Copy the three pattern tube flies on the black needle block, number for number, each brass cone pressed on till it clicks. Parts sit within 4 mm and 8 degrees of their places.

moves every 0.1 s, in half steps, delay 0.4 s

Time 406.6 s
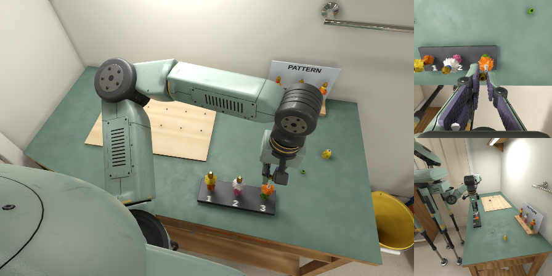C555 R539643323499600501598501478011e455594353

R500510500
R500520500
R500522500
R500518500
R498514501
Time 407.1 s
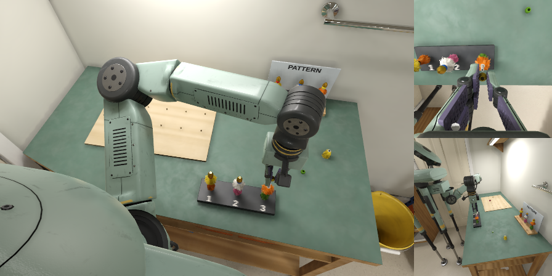C555 R540643322500600500598500478011e456594353

R498510501
R500508500
R500510500
hold
hold
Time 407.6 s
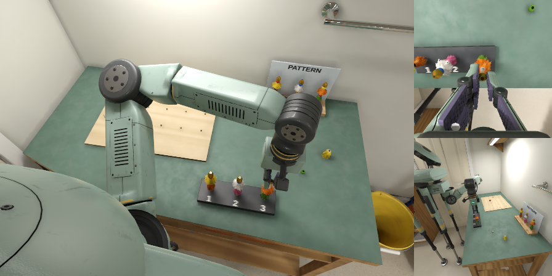C555 R540648322500600500598500478011e456596354

hold
R500514500
R500526500
R500524500
R500514500
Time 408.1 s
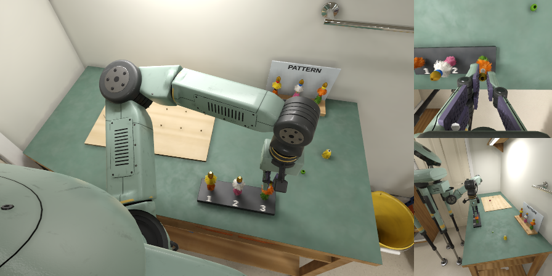C555 R540650322500600500598500478011e456597354

hold
hold
hold
R500500500500500500515
hold
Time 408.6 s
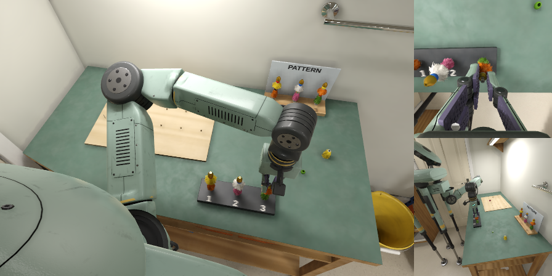C555 R540654322500600500598500478011e456599355

hold
hold
hold
hold
hold
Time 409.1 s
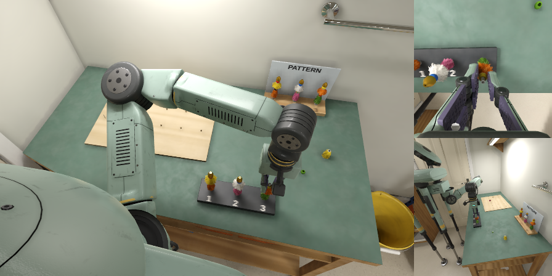C555 R540655322500600500598500478015e456599355

hold
R500492500
R500484500
R500474500
R497464503
R479456516500496500500
R457454532500492500500
R435468551500486500500
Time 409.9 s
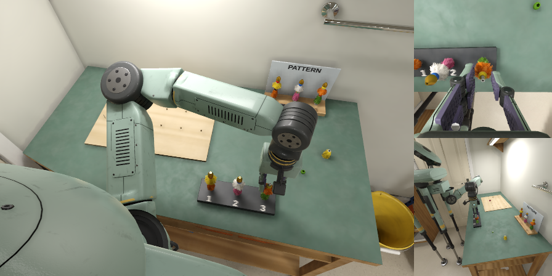C555 R540653322500600500598500478026e456598355

R420486563499480502500
R414502567499478502500
R412508567500478500500
R412512567500478500500
R413516569501478502500e414520457
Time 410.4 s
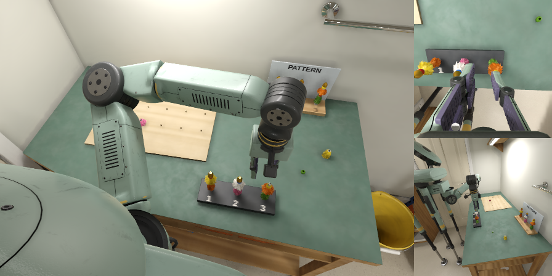C555 R534643327501600501598499483026e445597352

R414518567501480502500e420492443
R412516567501478502500e426492441
R412516567502478501500e437510451
R414518567502478501500e447522458
R414518567501478502500e454514459
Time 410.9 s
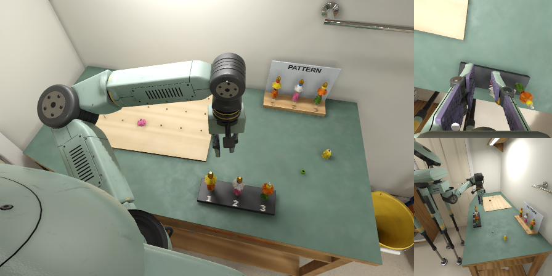C555 R510644345501600500600499503027e420605343

R416516566500478500500e463490454
R415516569500478500500e467486455
R414516567502480501500
R414516567502480501500
R414516567501478502500
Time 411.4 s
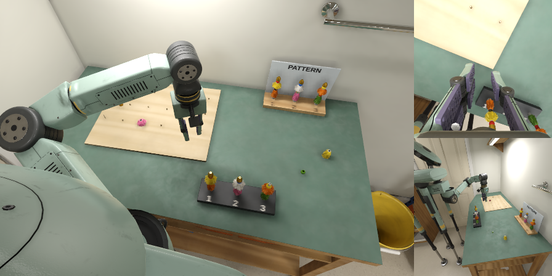C555 R487649362500600500597500523027e403607330

R414518567501478502500
R415518568502478501500
R415518568502478499500
R416516566500478500500
R416518566501478502500
